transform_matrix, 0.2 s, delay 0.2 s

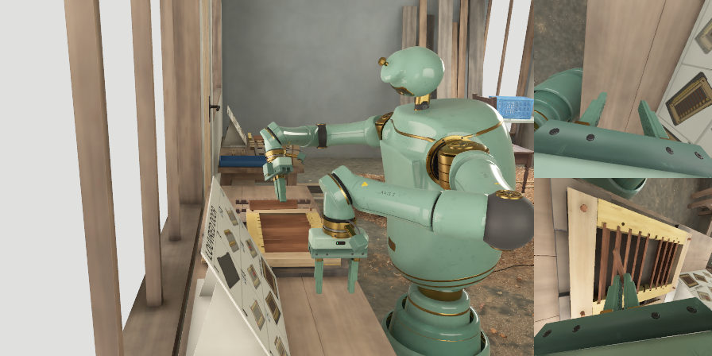R 463 -167 99, -11 50 -86, -36 78 51, 5. L 399 362 84, 0 0 -100, 100 1 0, 56. Base. Camera 598 1220 553, -6 -96 -27, -100 6 2
right matrix: -0.927 -0.360 -0.106 0.463 -0.362 0.783 0.505 -0.167 -0.099 0.506 -0.857 0.099; gripper: 0.005
left matrix: -0.008 1.000 -0.002 0.399 1.000 0.008 -0.001 0.362 -0.001 -0.002 -1.000 0.084; gripper: 0.056
base: 0.000 0.000 0.000

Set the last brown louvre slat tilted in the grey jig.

right matrix: -0.999 -0.031 -0.014 0.427 -0.033 0.773 0.633 -0.092 -0.009 0.633 -0.774 0.092; gripper: 0.000
left matrix: -0.009 1.000 0.000 0.399 1.000 0.009 -0.001 0.362 -0.001 0.000 -1.000 0.084
